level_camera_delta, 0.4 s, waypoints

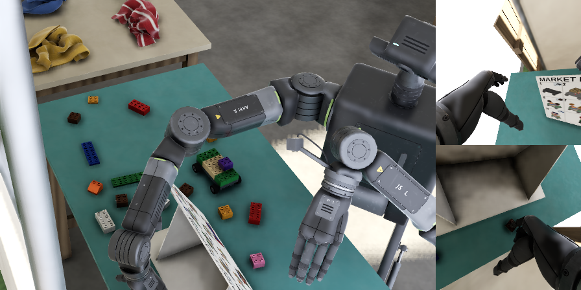R -82 1283 818, -38 88 29, 80 47 -37, 72, tips 15 -12 123, 15 107 123, 6 44 75, -10 40 66, -21 39 59. L 246 943 711, 0 100 0, 43 0 90, 96, tips 15 12 123, 21 -106 124, 4 -106 125, -13 -107 122, -28 -104 102. Base. Camera 1341, 6 69 72, 100 -8 0

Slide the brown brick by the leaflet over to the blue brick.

R470502545500500500499t500500500i501499501m500500500r500500499l500500500 L499500500 B500500500
